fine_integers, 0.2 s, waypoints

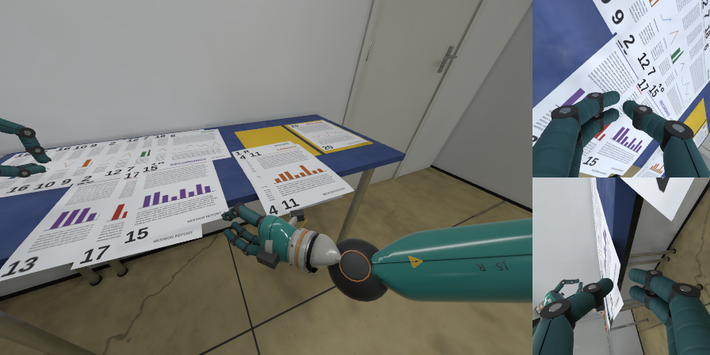R 441 72 754, 53 81 -26, -13 -22 -97, 18, tips 0 -18 145, 12 17 146, -12 17 147. L 500 457 866, 47 -18 -86, 81 -29 50, 3, tips 0 10 145, 12 -10 147, -12 -10 147. Base. Head 0 35. Camera 196 0 1042, 82 0 -57, 0 -100 0
44079,7228,75375,-17758,5188,-4093,1751,0,-1796,14546,1152,1658,14617,-1151,1672,14659,50001,45679,86623,21873,15384,4006,289,0,1033,14548,1151,-977,14664,-1151,-954,14685,0,0,0,5,6109

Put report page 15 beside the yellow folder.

46779,8927,75371,-17791,5202,-4098,1768,0,-1770,14545,1152,1669,14613,-1152,1683,14655,49986,45666,86653,21868,15378,4011,261,0,1025,14549,1151,-955,14654,-1151,-925,14676,-1,-1,1,7,6109
